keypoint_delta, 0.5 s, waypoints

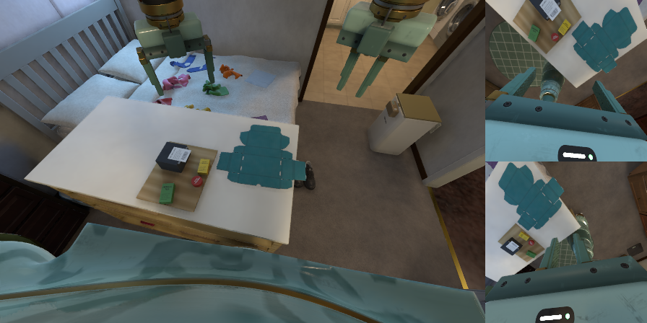R 217 223 324, 1 100 -1, 78 -1 -62, 28. L -135 246 380, 0 100 0, 93 0 36, 110. Base. Head 9 56. Camera 771, -1 84 55, 100 2 0

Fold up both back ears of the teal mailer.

R507501501498501499498501499 L507500501498500499498499499 B500500499
